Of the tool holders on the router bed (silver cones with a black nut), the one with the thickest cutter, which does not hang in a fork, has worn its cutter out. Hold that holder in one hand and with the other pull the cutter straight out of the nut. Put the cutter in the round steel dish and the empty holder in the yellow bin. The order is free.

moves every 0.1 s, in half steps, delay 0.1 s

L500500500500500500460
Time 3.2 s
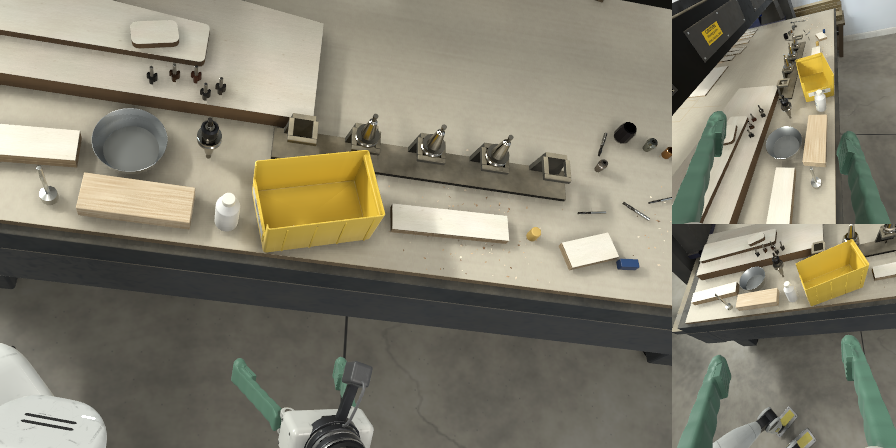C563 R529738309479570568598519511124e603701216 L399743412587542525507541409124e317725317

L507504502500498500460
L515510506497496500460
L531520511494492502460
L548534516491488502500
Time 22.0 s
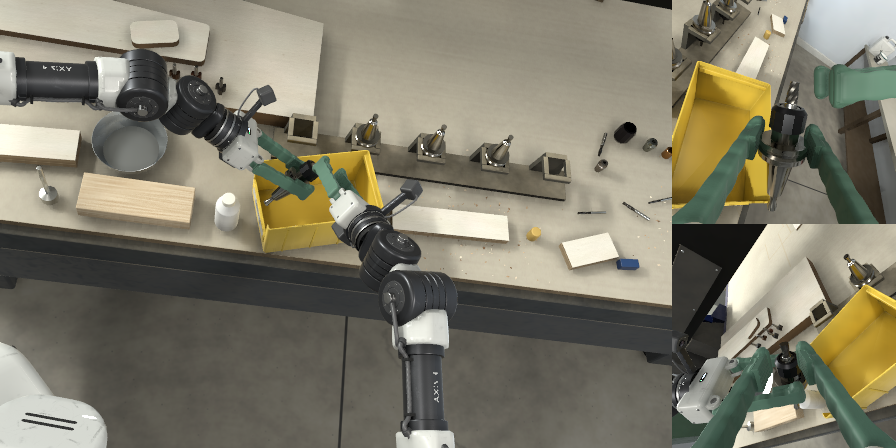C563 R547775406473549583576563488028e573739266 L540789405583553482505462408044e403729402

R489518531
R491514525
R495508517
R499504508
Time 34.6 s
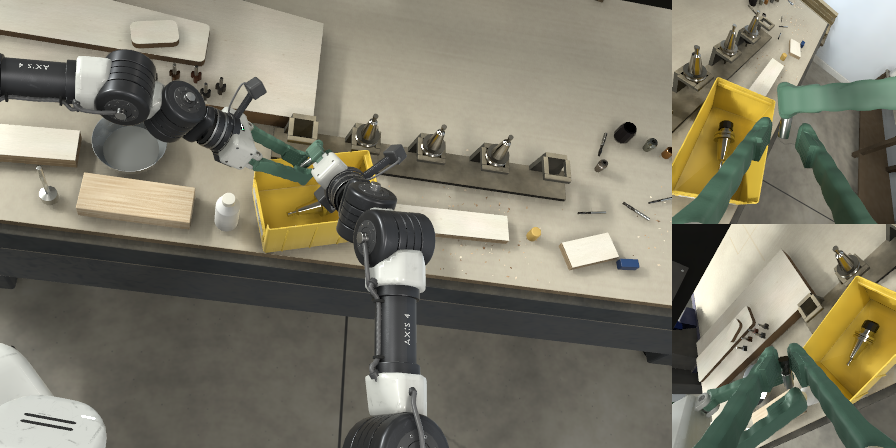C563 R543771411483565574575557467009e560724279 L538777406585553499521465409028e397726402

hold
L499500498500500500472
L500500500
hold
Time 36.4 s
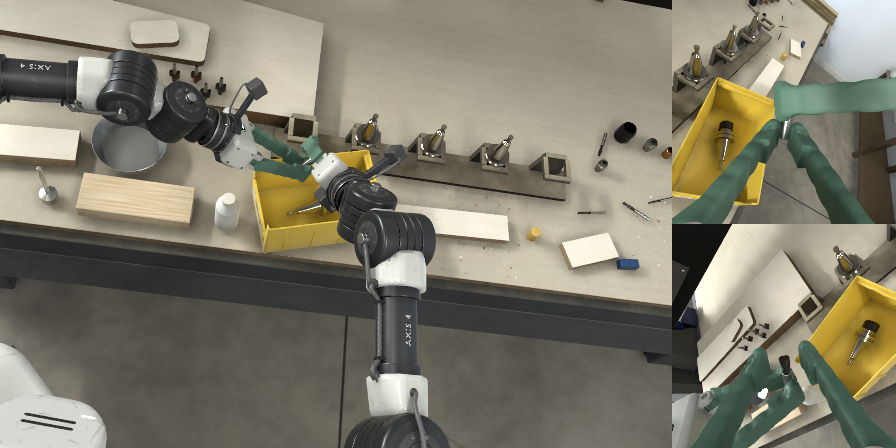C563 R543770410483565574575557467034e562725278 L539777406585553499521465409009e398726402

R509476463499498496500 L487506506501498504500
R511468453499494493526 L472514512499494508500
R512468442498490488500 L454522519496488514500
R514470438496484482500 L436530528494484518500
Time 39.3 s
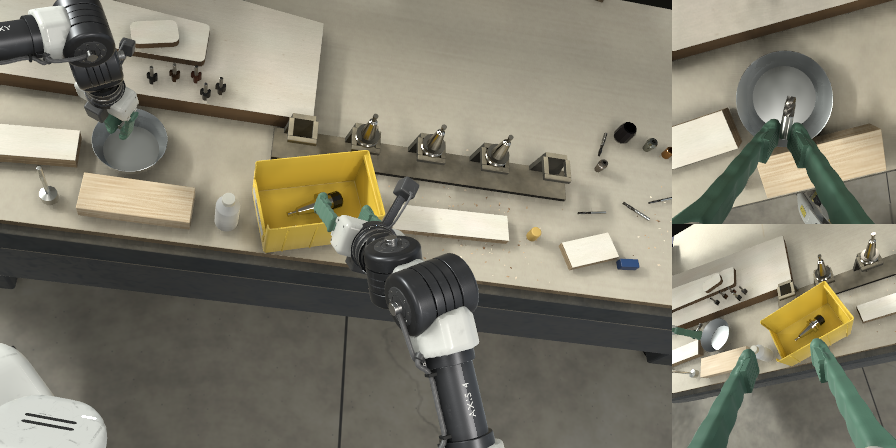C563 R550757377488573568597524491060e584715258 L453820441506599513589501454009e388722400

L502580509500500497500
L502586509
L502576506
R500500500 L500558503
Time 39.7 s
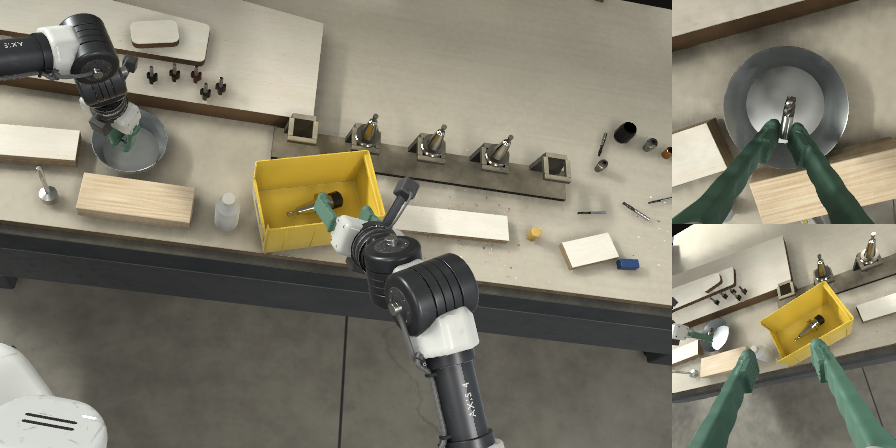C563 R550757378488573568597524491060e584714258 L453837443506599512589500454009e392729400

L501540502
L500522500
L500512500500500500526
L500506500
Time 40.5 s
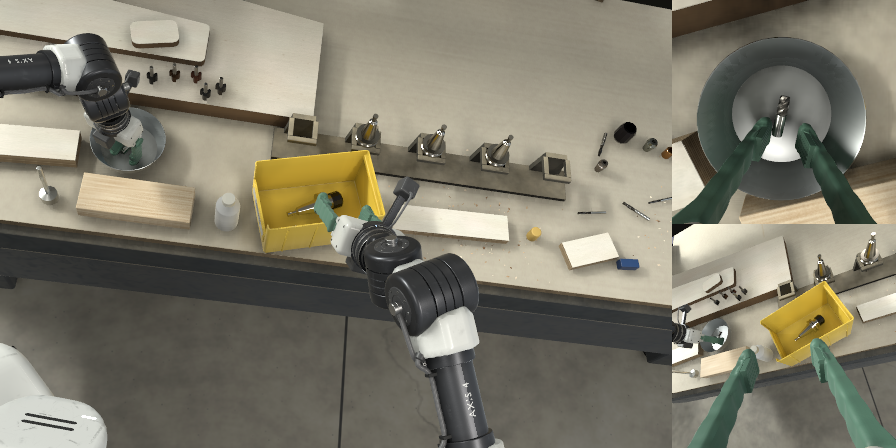C563 R550757377488573568597524491060e584715258 L454845443507599513589500454036e394732400

hold
hold
L498490501
L498474501
L500450500
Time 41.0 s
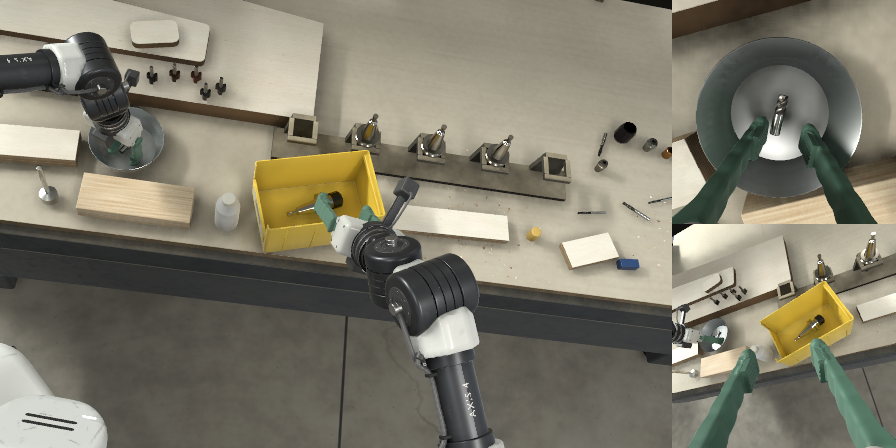C563 R550757378488573568597524491060e584715258 L453842443507599513589500454036e393731400

L499434496503500498540e477466500
L498426491509498495540
L496428485515494496540
L491438476522492493539
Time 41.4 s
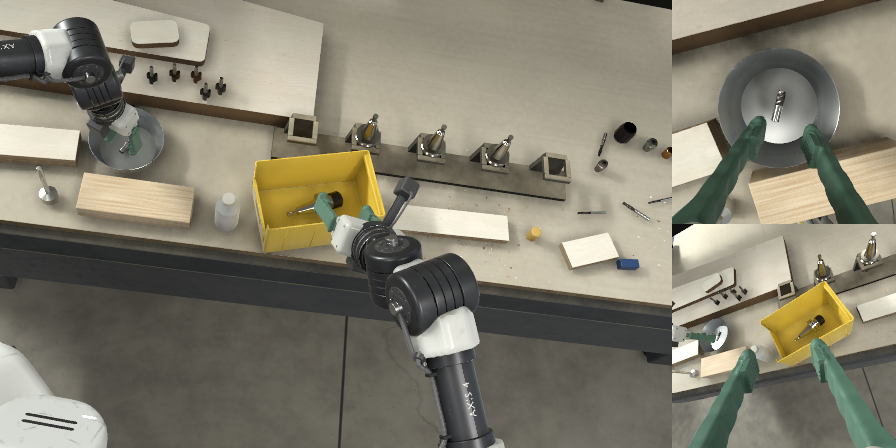C563 R551757378488573568597524491060e584714258 L453829442509598518589500455047e387725400

L490448472527490489500
L491456469530488486500
L490460467533488487500
L491464469528490488500
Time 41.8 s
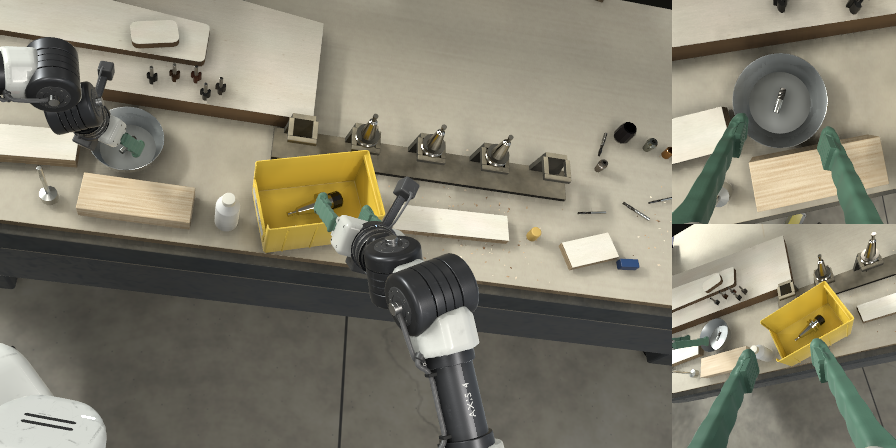C563 R550757378488573568597524491060e584715258 L451818436514591539593501463080e374722395

L493470475524492489500
L496478482517494492500
L496488488510496497500
L499494496506498498500
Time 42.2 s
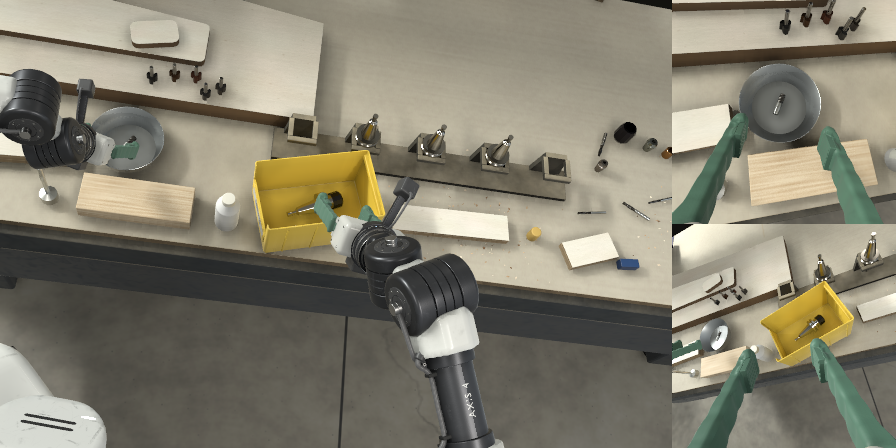C563 R550757378488573568597524491060e584715258 L450812431518583554595500468080e366721391

hold
L500500500
hold
hold
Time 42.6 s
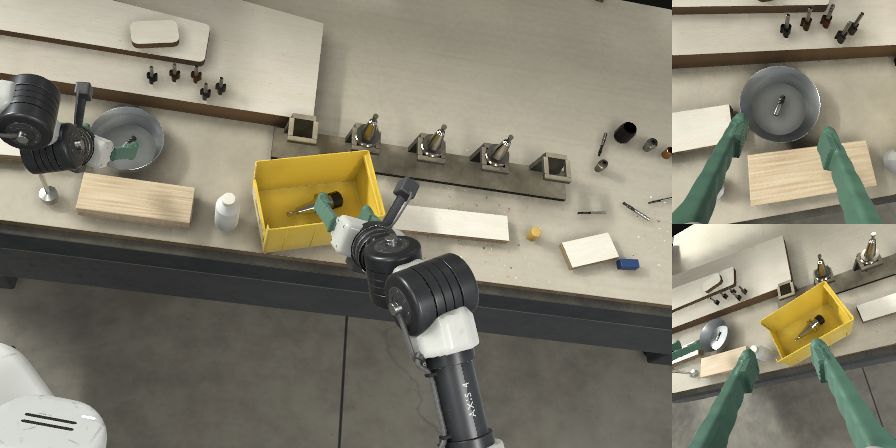C563 R550757378488573568597524491060e584714258 L450812430518581555595500469080e366721391

hold
hold
hold
hold
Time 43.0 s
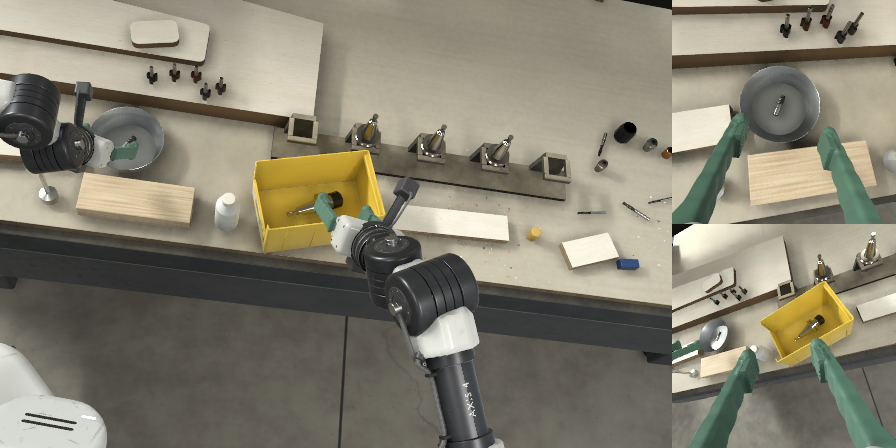C563 R550757378488573568597524491060e584714258 L450812430518581555595500469080e366721391

hold
hold
hold
hold
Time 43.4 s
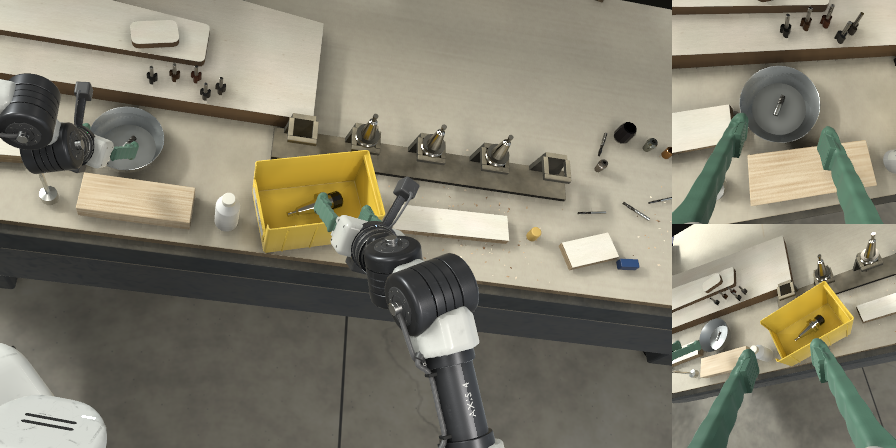C563 R550757378488573568597524491060e584714258 L450812431518581555595500469080e366721391

done
